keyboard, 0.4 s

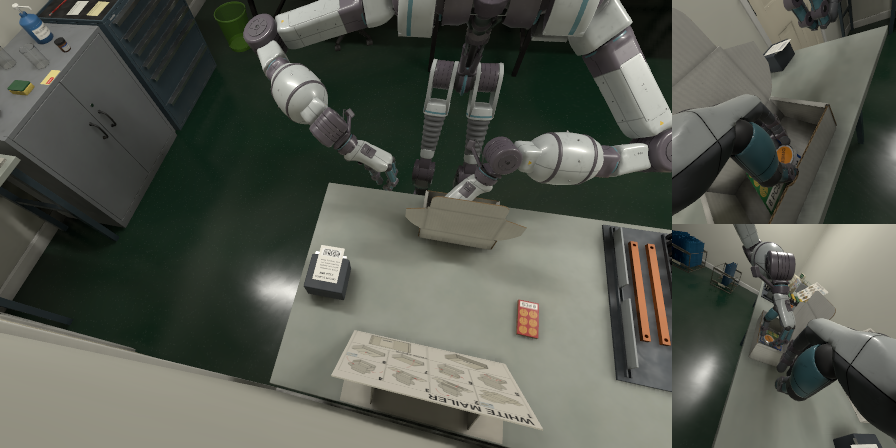R 40 946 645, 18 98 -10, 85 -20 -48, 8, tips 22 44 153, 30 73 155, 6 72 155. L 255 1055 571, -2 100 -1, 79 2 62, 35, tips 21 -24 153, 30 -79 155, 6 -81 155. Base. Camera 1094, -10 88 47, 99 12 0

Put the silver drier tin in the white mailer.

R> x1 L> f2 z11 thumb 0 21 2 index 1 -16 2 middle -1 -14 2
